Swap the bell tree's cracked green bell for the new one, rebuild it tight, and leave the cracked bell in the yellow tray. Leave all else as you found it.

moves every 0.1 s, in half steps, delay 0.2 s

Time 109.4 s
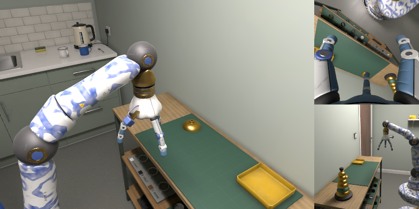C531 R488608383500600500443500582142t500418647i571541647m429541647e425587353

hold
R500496500
R500488500e500488500
R500478500e498476499
R500466500e498464499
R500456500e502460501
R500446500e505458504
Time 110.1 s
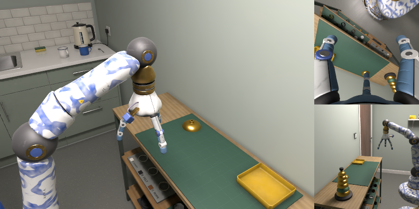C531 R488604383500600500443500582142t500418647i571541647m429541647e426583353

R501448498e505458504
R500454500e502458501
R500458500e500458500
R500456500e500458500
R500456500e502456501
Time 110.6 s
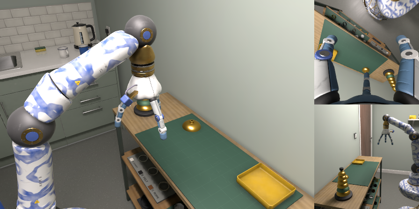C531 R488591383500600500443500582142t500418647i571541647m429541647e426572354

R500458500e498456499
R500458500e498456499
R500456500e500456500
R500454500e500456500
R500456500e500456500
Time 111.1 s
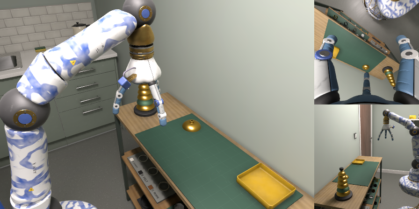C531 R488580383500600500443500582142t500418647i571541647m429541647e426560354

R500458500e500456500
R500456500e500456500
R500456500e500456500
R500458500e498456499
R500458500e500456500
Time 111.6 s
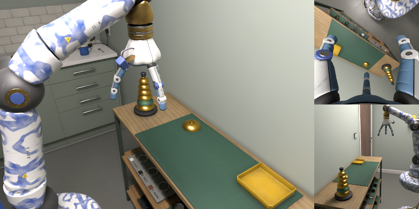C531 R488568383500600500443500582142t500418647i571541647m429541647e426549354

R500458500e498456499
R500464500e495456496
R501476498e494462495
hold
R500496500
